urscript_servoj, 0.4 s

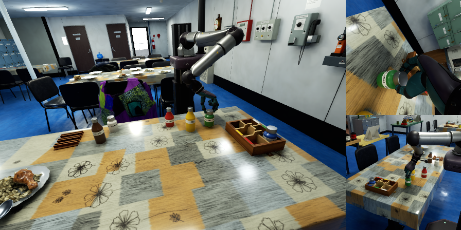R joints -32 89 -56 109 -59 -93 -2, 460 12 855, 31 1 -95, -2 100 0, 35, tips 15 21 124, 24 71 125, 6 71 125, -10 40 62, -21 40 56. Torso joints 821. Base. Camera 1243 -358 1256, -88 16 -44, 21 98 -6
servoj([-0.5626, 1.5447, -0.9779, 1.8998, -1.0344, -1.6290, -0.0356])
rq_move(162)
set_thumb([0.015, 0.021, 0.124])
set_index([0.024, 0.071, 0.125])
set_middle([0.006, 0.071, 0.125])
set_ring([-0.010, 0.040, 0.062])
set_little([-0.021, 0.040, 0.056])
set_torso([0.821])
set_base([0.000, 0.000, 0.0000])

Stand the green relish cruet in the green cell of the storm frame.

servoj([-0.5840, 1.4709, -1.0367, 1.9506, -1.0999, -1.6571, -0.0126])
rq_move(202)
set_thumb([0.017, 0.048, 0.116])
set_index([0.022, 0.056, 0.121])
set_middle([0.006, 0.057, 0.120])
set_ring([-0.010, 0.041, 0.057])
set_little([-0.021, 0.040, 0.053])
set_base([0.000, 0.000, -0.0001])
